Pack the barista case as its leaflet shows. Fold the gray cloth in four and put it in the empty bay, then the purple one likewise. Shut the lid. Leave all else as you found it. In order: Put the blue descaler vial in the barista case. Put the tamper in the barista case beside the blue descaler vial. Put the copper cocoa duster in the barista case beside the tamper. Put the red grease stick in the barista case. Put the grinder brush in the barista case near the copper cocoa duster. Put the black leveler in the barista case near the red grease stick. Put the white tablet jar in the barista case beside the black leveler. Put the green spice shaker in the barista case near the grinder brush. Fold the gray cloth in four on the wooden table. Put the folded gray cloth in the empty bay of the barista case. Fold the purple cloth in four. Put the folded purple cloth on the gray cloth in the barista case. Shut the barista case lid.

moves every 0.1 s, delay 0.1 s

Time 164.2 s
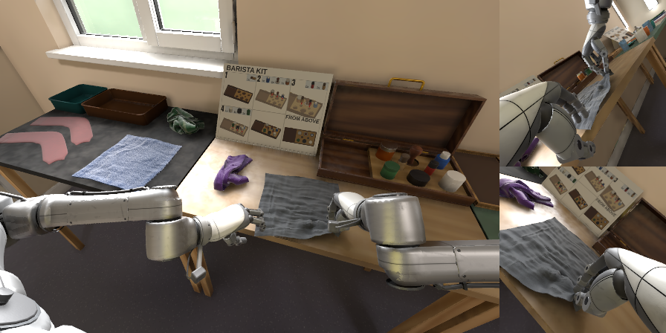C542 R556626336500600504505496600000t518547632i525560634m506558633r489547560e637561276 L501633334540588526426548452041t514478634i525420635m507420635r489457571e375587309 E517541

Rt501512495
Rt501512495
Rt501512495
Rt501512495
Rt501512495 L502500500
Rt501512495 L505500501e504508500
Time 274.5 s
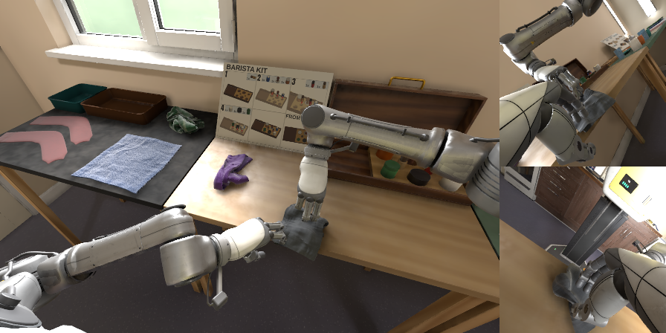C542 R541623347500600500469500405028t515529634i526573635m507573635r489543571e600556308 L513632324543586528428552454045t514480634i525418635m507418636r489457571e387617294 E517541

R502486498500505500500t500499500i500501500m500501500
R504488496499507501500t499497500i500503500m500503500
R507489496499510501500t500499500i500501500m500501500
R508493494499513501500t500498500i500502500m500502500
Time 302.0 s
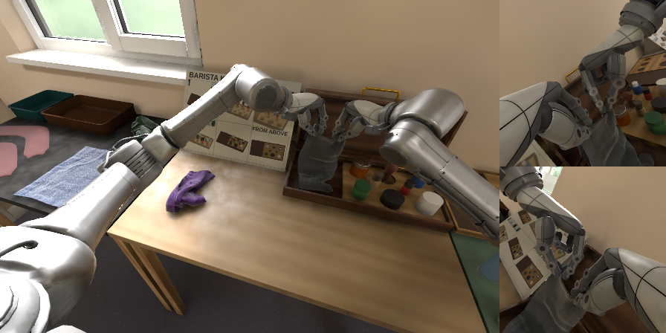C542 R562587383481593532482465592000t517542635i527552635m506554636r489546560e624589280 L546587387538592510425537445000t518455633i526438635m506441634r489453560e432583344 E517541

R503509509t503526489 L503509509501500499500t502481492e504502500
R503509509501500500500t503526489 L503509509t502481492e502497501
R503509509t503526489 L503509509t502481492e499488504
R503509508t503526489 L503509509t502481492e498484505
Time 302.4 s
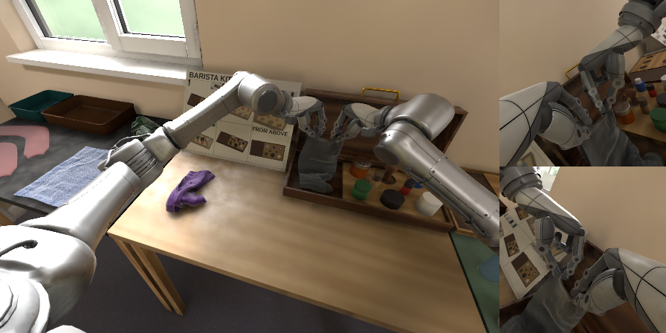C542 R563591387481593533481464591000t517542635i527552635m506554636r489546560e622590280 L547591392538592510425537445000t518455633i526438635m506441634r489453560e433583344 E517541

R503509509t503526489 L502508509t502481492e498481506
R503509509t503526489 L502509509t502481492e498478506
R503509509501500499500t503526489 L502509509t502481492e500474507
R503509509t503526489 L504508508t502481492e501468507
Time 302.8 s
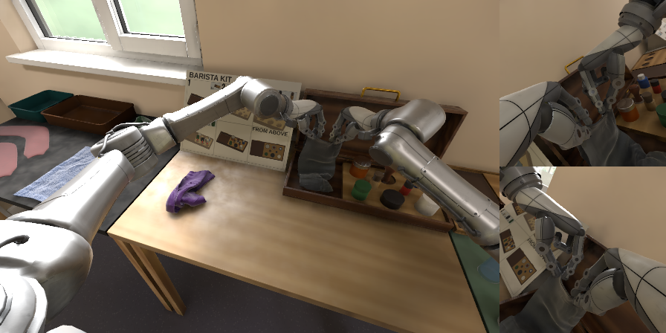C542 R564595391481593533481464591000t517542635i527552635m506554636r489546560e621592281 L549596396538592511425538445000t518455633i526438635m506441634r489453560e431574347 E517541

R503509508t503526489 L503508508501500500500t502481492e504460508
R502507507t503526489 L502505505t502481492e504462506
R501504504t503526489 L500502503t502481492e505470504
R501501502t503526489 L498501501t502481492e504485502
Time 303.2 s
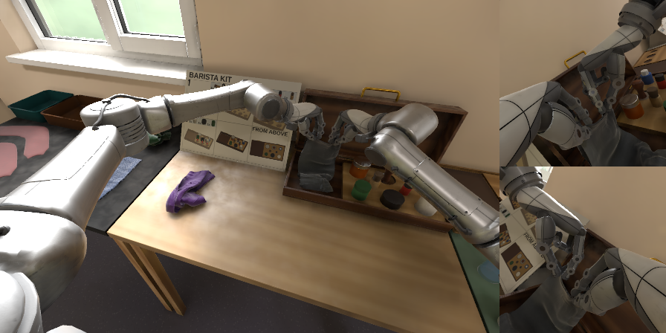C542 R566599395482593533481463591000t517542635i527552635m506554636r489546560e619593282 L550599400538592511425538446000t518455633i526438635m506441634r489453560e431558349 E517541

Rt503526489 Lt502481492e504498501
Rt503526489 Lt502481492
Rt503526489 L500499498t502481492
Rt503526489 Lt502481492
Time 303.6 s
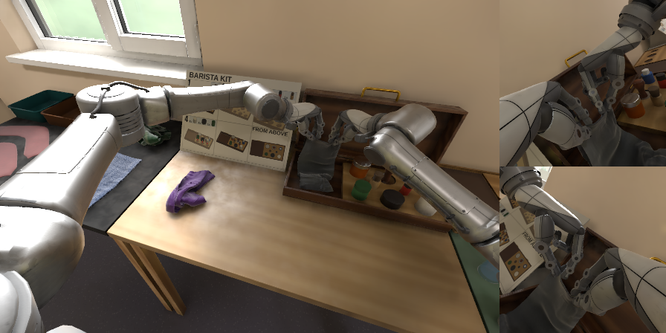C542 R566600396482592533481463591000t517542635i527552635m506554636r489546560e619593282 L550600400538592511425538446000t518455633i526438635m506441634r489453560e432554350 E517541

Rt503526489 Lt502481492
Rt503526489 Lt502481492
Rt503526489 L500498497t502481492
Rt503526489 Lt502481492
Rt503526489 Lt502481492
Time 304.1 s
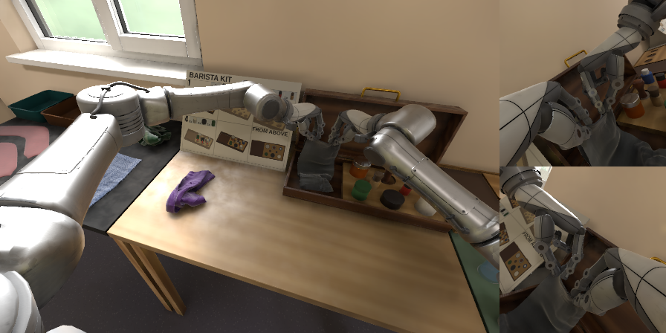C542 R566600396482592533481463591000t517542635i527552635m506554636r489546560e619593282 L550600400538592511425538446000t518455633i526438635m506441634r489453560e432554350 E517541

Rt503526489 Lt502481492
Rt503526489 Lt502481492
R499498497t503526489 L500498497t502481492
R498495495t503526489 L499495495t502481492
R497491492t503526489 L497490492t502481492
R496486488t503526489 L496485488t502481492
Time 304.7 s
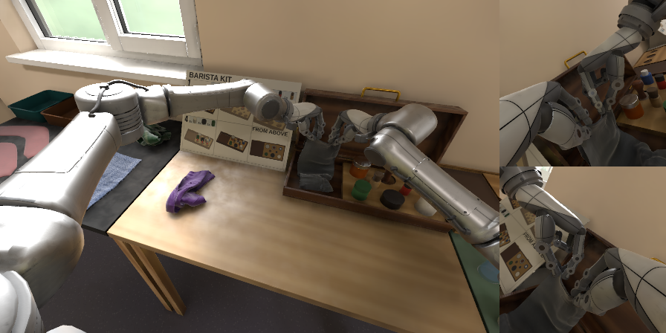C542 R565599395482592533481463591000t517542635i527552635m506554636r489546560e619593282 L550598399538592511425538446000t518455633i526438635m506441634r489453560e431553350 E517541

R495481484t503526489 L495481484t502481492
R495479482499500500500t503526489 L495479481499500500500t502481492
R495478481t503526489 L494478480t502481492
R494477481t503526489 L495478480t502481492
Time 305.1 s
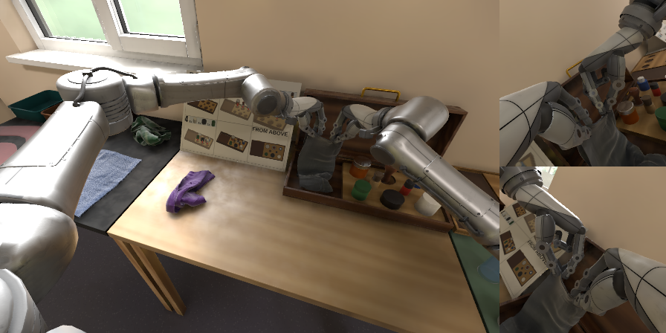C542 R564592389482593533481464591000t517542635i527552635m506554636r489546560e621591281 L548591393539592511425538445000t518455633i526438635m506441634r489453560e427546349 E517541

R494477481t503526489 L494478480t502481492
R494478482499500501500t503526489 L494477480499500501500t502481492
R494478481t503526489 L494478481t502481492
R494478481t503526489 L495478481t502481492
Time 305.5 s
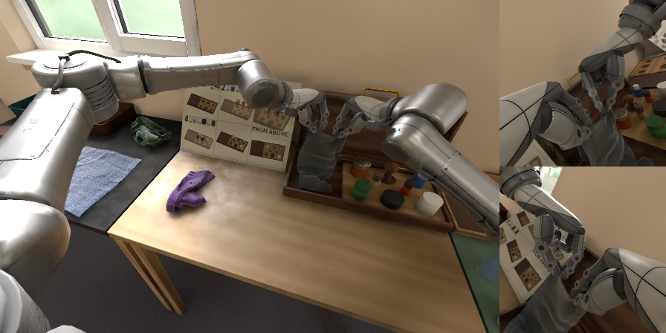C542 R561582381481593533482464592000t517542635i527552635m506554636r489546560e624588280 L546582385538592510425537445000t518455633i526438635m506441634r489453560e423539348 E517541

R495479481t503526489 L495479480t502481492
R495480482t503526489 L495479481t502481492
R494481482t503526489 L494481481t502481492
R494482482t503526489 L495482481499500500500t502481492
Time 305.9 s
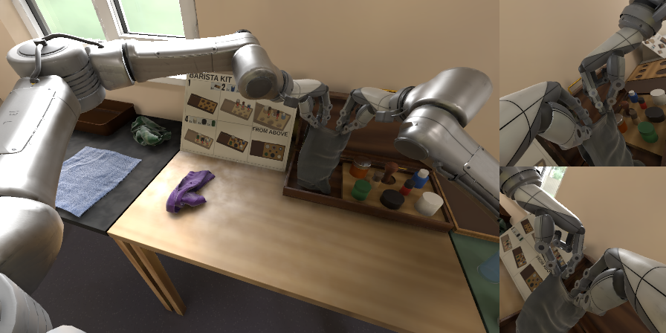C542 R559574374481593533482464592000t517542635i527552635m506554636r489546560e626584280 L543573378538592510425537445000t518455633i526438635m506441634r489453560e420533346 E517541

R494482482t503526489 L494482482t502481492
R495482482t503526489 L495482482t502481492
R495483481t503526489 L494483481t502481492
R494486480t503526489 L494486480t502481492
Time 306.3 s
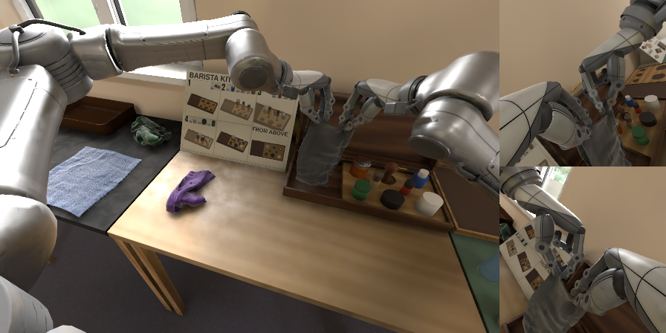C542 R557567366481593533482464592000t517542635i527552635m506554636r489546560e628580280 L541566370538592510425537444000t518455633i526438635m506441634r489453560e417528344 E517541

R493490480t503526489 L494490480t502481492
R494494480t503526489 L494493479t502481492
R494497479t503526489 L494497478t502481492
R493500478t503526489 L493501478t502481492
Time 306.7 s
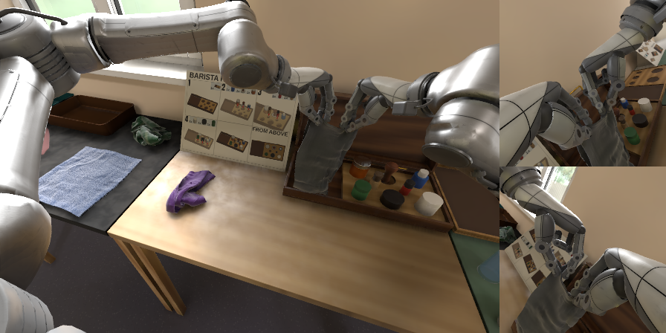C542 R554563358481593533482464592000t517542635i527552635m506554636r489546560e629578280 L539562362538592510425537444000t518455633i526438635m506441634r489453560e414525342 E517541

R493502479t503526489 L493503479t502481492
R494504480t503526489 L494504480t502481492
R495506484t503526489 L495506483t502481492e498497498
R496507488t503526489 L497507488t502481492e499501500
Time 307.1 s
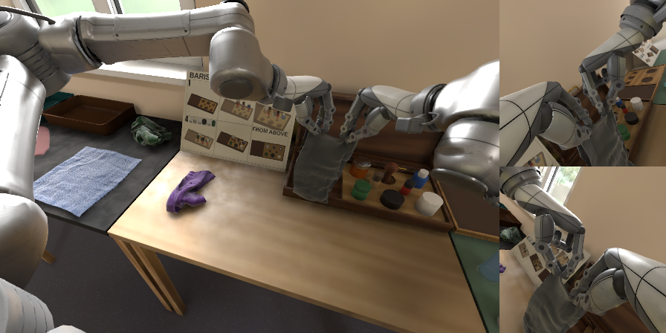C542 R552565350481593533482464592000t517542635i527552635m506554636r489546560e630579278 L536564354538592510425537444000t518455633i526438635m506441634r489453560e411524341 E517541

R497508492t503526489 L498508492t502481492e500504501
R498509495t503526489e502505495 L498510494t502481492
R499511497t503526489 L499511496t502481492
R499512497t503526489 L499511498t502481492
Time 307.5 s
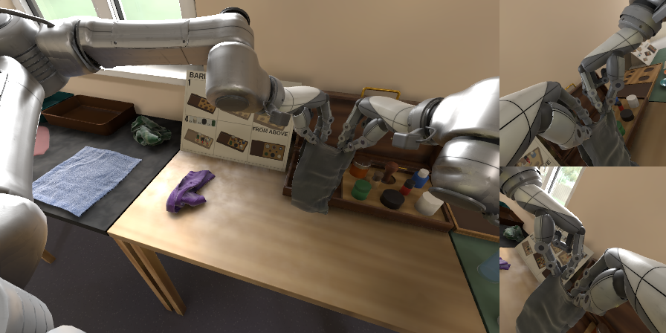C542 R551568347481593532482464592000t517542635i527552635m506554636r489546560e631582276 L535568351538592509425537444000t518455633i526438635m506441634r489453560e410524341 E517541

R500512499t503526489 L500512499t502481492
R500512501t503526489 L500512500t502481492
R501512502t503526489 L501512502t502481492
R501511503t503526489 L501511503t502481492
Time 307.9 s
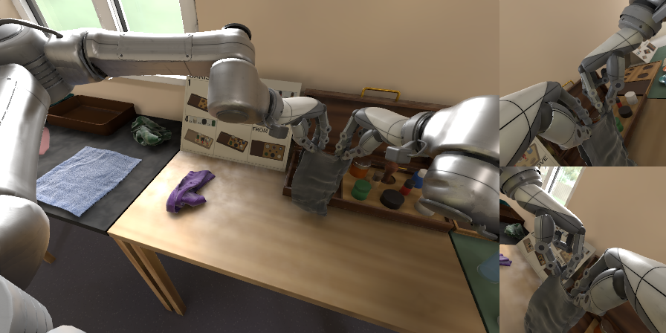C542 R551574348481593532482464592000t517542635i527552635m506554636r489546560e631585274 L535573352538592509425536444000t518455633i526438635m506441634r489453560e411527342 E517541

R501510504t503526489 L501510504t502481492
R502509505t503526489 L501509505t502481492
R502509507t503526489 L502508507t502481492
R503508508t503526489 L503508508t502481492
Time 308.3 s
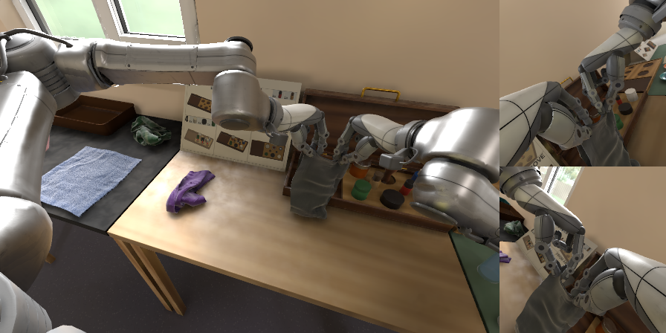C542 R552578350481593532482464592000t517542635i527552635m506554636r489546560e630589272 L536578354538592509425536444000t518455633i526438635m506441634r489453560e411530343 E517541

R503507509t503526489 L503508509t502481492
R503507509t503526489 L503507510t502481492
R503507510t503526489 L503506510t502481492
R503505510t503526489 L503506510t502481492
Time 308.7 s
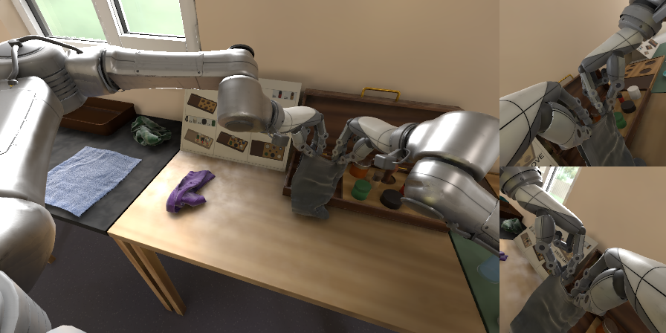C542 R553582354481593532482465592000t517542635i527552635m506554636r489546560e630591271 L537581358538592509425536444000t518455633i526438635m506441634r489453560e413533344 E517541

R504504511t503526489 L503505510t502481492
R504504511t503526489 L503504511t502481492
R503503512t503526489 L504503512t502481492
R503503512t503526489 L504502512t502481492
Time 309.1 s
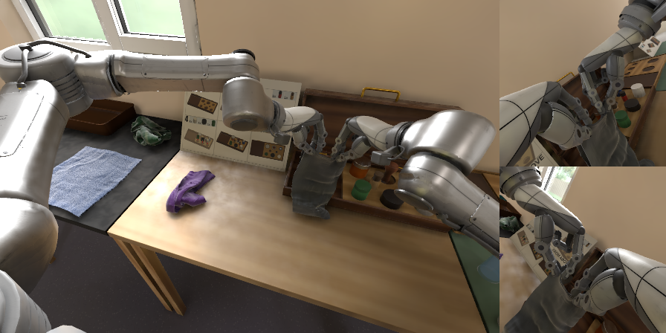C542 R555584359481593532482465592000t517542635i527552635m506554636r489546560e629592272 L539584363538592509425536444000t518455633i526438635m506441634r489453560e414534345 E517541

R504502513t503526489 L504502512t502481492
R505502512t503526489 L504502513t502481492
R504501511t503526489 L503501511t502481492
R503500508t503526489 L502500508t502481492
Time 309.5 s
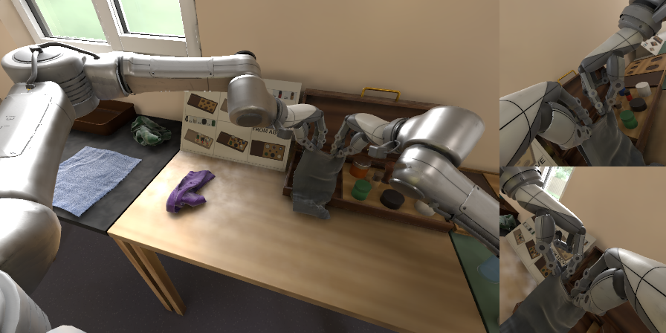C542 R556586365481593532482465592000t517542635i527552635m506554636r489546560e628592273 L541585369538592509425536445000t518455633i526438635m506441634r489453560e416535345 E517541

R501499505t503526489 L501500504t502481492
Rt503526489 Lt502481492
R500499499t503526489 Lt502481492
Rt503526489 L500499499t502481492
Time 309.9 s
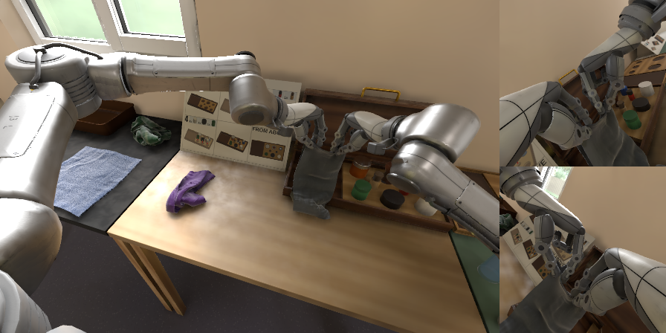C542 R557586367481593532482465592000t517542635i527552635m506554636r489546560e627591274 L541585371538592509425536445000t518455633i526438635m506441634r489453560e417536346 E517541

Rt503526489 Lt502481492
Rt503526489 Lt502481492
Rt503526489 Lt502481492
Rt503526489 Lt502481492
R500500502t503526489 L500500501t502481492
R501501505t503526489 L501501504t502481492
R502502507t503526489 L502502507501500500500t502481492e507500502
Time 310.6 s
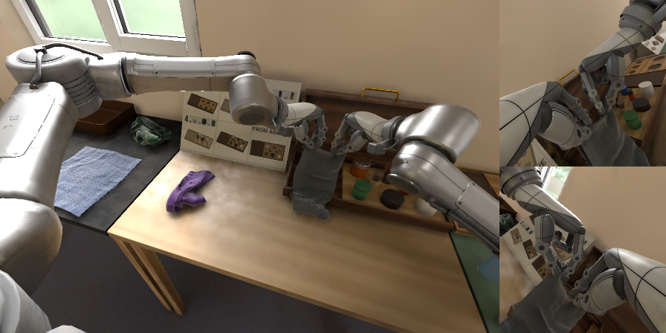C542 R557586368481593532482464592000t517542635i527552635m506554636r489546560e627592274 L541585372538592509425537444000t518455633i526438635m506441634r489453560e417536346 E517541

R503503507t503526489 L503503508t502481492
R503503508t503526489 L503502508t502481492
R502503508501500499500t503526489 L502503507t502481492
R502502508t503526489 L502503508t502481492
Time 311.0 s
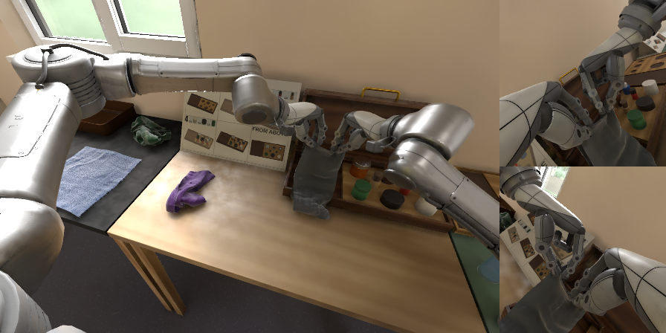C542 R558588371481593532482465592000t517542635i527552635m506554636r489546560e626592275 L543587375538592510425537445000t518455633i526438635m506441634r489453560e419536346 E517541

R503502508t503526489 L503503508501500499500t502481492
R503502508501500500500t503526489 L503502508t502481492
R503503508t503526489 L502502508t502481492
R503502508t503526489 L502502508501500500500t502481492
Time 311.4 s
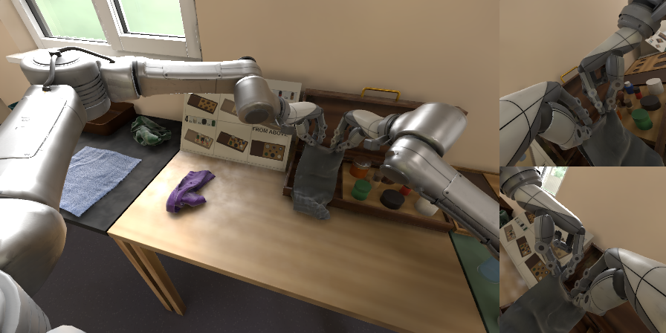C542 R559589375482593533481464591000t517542635i527552635m506554636r489546560e626592276 L544589379539592511425538445000t518455633i526438635m506441634r489453560e421537347 E517541

R503502509t503526489 L503502508t502481492
R502502509501500500500t503526489 L503502508t502481492
R503502508t503526489 L503502508501500500500t502481492
R503501508t503526489 L502501508t502481492
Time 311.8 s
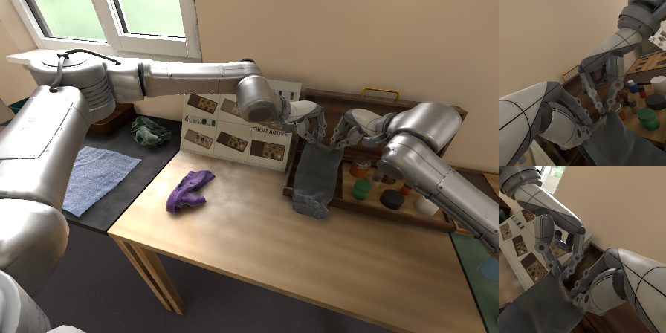C542 R561590379481592534481463591000t517542635i527552635m506554636r489546560e625592277 L545590383538592511425538445000t518455633i526438635m506441634r489453560e423538348 E517541

R503501508501500500500t503526489 L502501508501500499500t502481492
R502501508502500499500t503526489 L502501509501499499500t502481492
R503501509t503526489 L503501509t502481492
R503500509t503526489 L503500508501500500500t502481492
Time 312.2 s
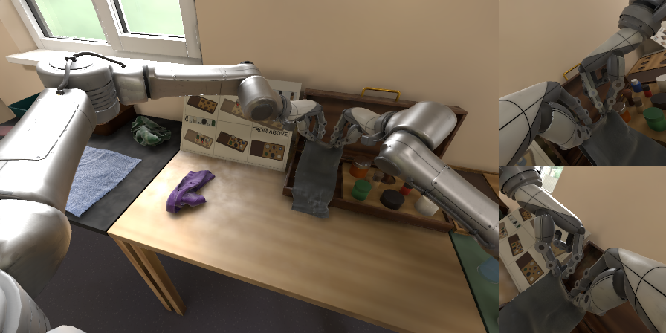C542 R562591383482592535481462591000t517542635i527552635m506554636r489546560e624592278 L546591387539591512426539446000t518455633i526438635m506441634r489453560e424540348 E517541

R503500509501500500500t503526489 L503501508502500500500t502481492
R503500508t503526489 L503501508t502481492
R503500508502501500500t503526489 L503501508501500499500t502481492
R502500509t503526489 L502500508501500499500t502481492
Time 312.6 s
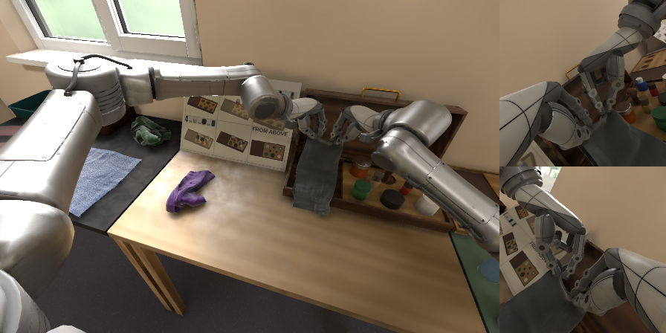C542 R563592387482592536481461590000t517542635i527552635m506554636r489546560e622592279 L548591392539591514426540446000t518455633i526438635m506441634r489453560e427541349 E517541

R502501509t503526489 L502500508t502481492
R503501508501500499500t503526489 L503500508501500500500t502481492
R503501508t503526489 L503501508501500500500t502481492
R503500507t503526489 L502500507t502481492
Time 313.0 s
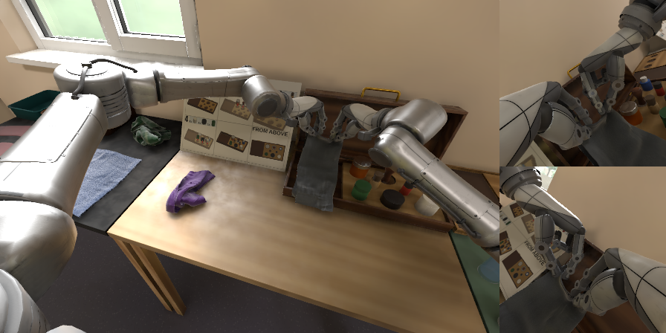C542 R564593392483591537481460590000t517542635i527552635m506554636r489546560e621592281 L549592396539591515426541447000t518455633i526438635m506441634r489453560e429543349 E517541

R502500506501500500500t503526489 L502500505501500499500t502481492
Rt503526489 L501500502t502481492
Rt503526489 Lt502481492
Rt503526489 Lt502481492
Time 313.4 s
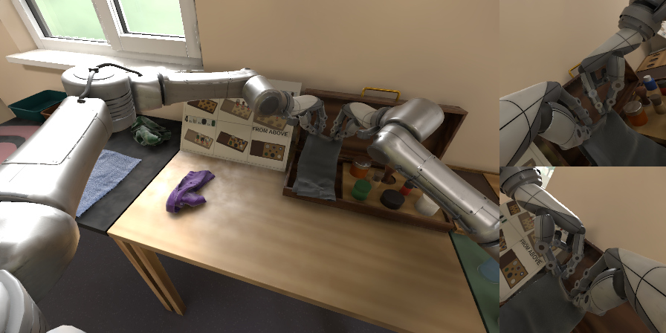C542 R565593395483591538481459589000t517542635i527552635m506554636r489546560e620591282 L550593399540590515426542447000t518455633i526438635m506441634r489453560e430545350 E517541

Rt503526489 Lt502481492
Rt503526489 Lt502481492
Rt503526489 Lt502481492
Rt503526489 Lt502481492
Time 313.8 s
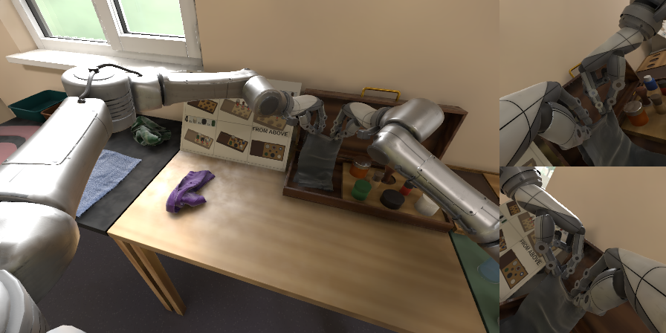C542 R565593395483591538481459589000t517542635i527552635m506554636r489546560e620591282 L550592399540590515426542447000t518455633i526438635m506441634r489453560e430545350 E517541

R499499499t503526489 Lt502481492
Rt503526489 Lt502481492
Rt503526489 Lt502481492
Rt503526489 Lt502481492
Rt503526489 Lt502481492
R500500500t503526489 L500500498t502481492
R500503500t503526489 L500503499t502481492
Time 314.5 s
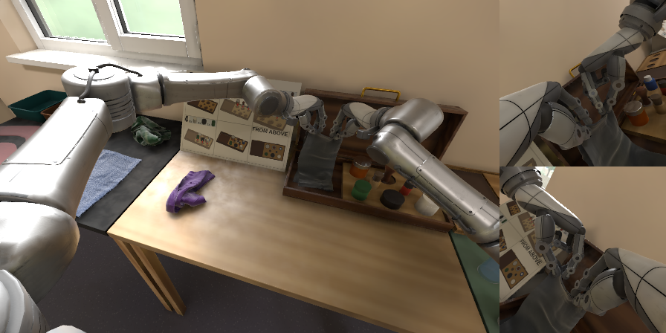C542 R565593395483591538481459589000t517542635i527552635m506554636r489546560e620591282 L550592399540590516426542447000t518455633i526438635m506441634r489453560e430545350 E517541

R500506500t503526489 L500507499t502481492
R500509500501500500500t503526489 L500509500501500500500t502481492
R500510501t503526489 L500509500t502481492
R500511501t503526489 L500510500501500500500t502481492
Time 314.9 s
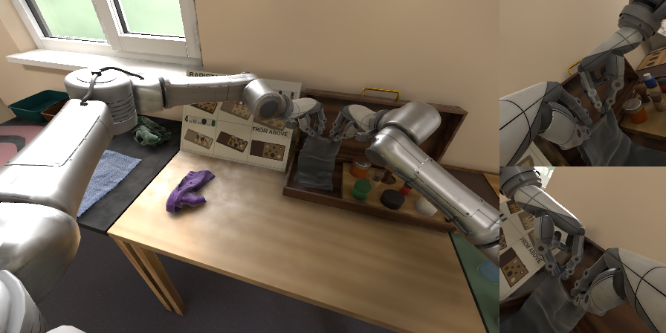C542 R565596395483591539481459589000t517542635i527552635m506554636r489546560e620593281 L550595399540590516426542448000t518455633i526438635m506441634r489453560e430546350 E517541

R499510500501500499500t503526489 L500510499t502481492
R499510500t503526489 L500510499t502481492
R500509499t503526489 L500509498t502481492
R500509498t503526489 L499509497t502481492e502505500
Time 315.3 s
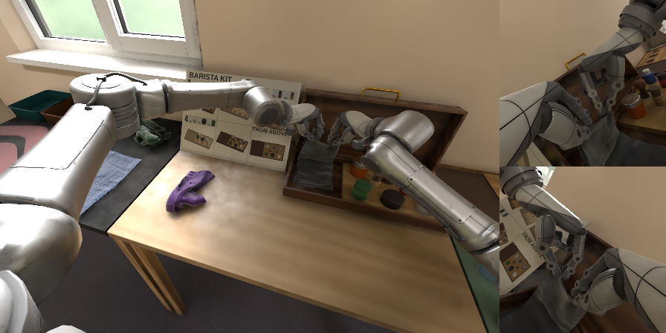C542 R565600396484590539481458589000t517542635i527552635m506554636r489546560e618596280 L550600400540590517426543448000t518455633i526438635m506441634r489453560e431549350 E517541

R499510497t503526489 L499509496t502481492e502504500
R498509496t503526489 L499510496t502481492e502505500
R498510496499500500500t503526489 L498511495t502481492
R498509496t503526489 L498509494t502481492
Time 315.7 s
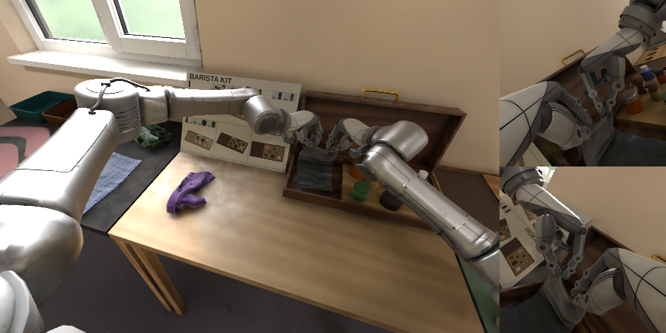C542 R565606395484590539481458589000t517542635i527552635m506554636r489546560e618599279 L550605399540590517426543448000t518455633i526438635m506441634r489453560e431551350 E517541

R498508495499500501500t503526489 L498508493499500500500t502481492
R498508493t503526489 L498508492t502481492
R498508493499500500500t503526489 L498507492499500501500t502481492
R497508493499500500500t503526489 L498507492t502481492
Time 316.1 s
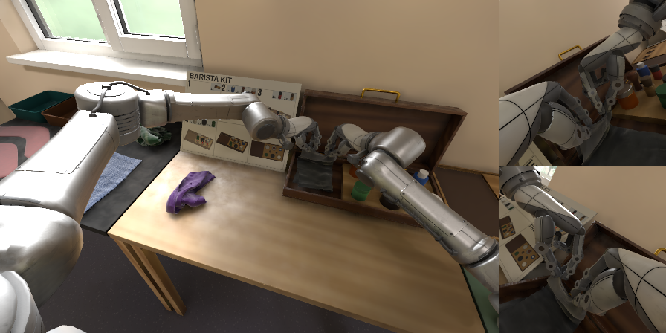C542 R564610393483591538481459589000t517542635i527552635m506554636r489546560e617601277 L549609398540590516426542448000t518455633i526438635m506441634r489453560e431553350 E517541

R497507492499500500500t503526489 L497507491499500501500t502481492
R497507492498499501500t503526489 L497507491498500500500t502481492
R498506492t503526489 L497507490498500500500t502481492
R498506491498500500500t503526489 L497507490498500501500t502481492
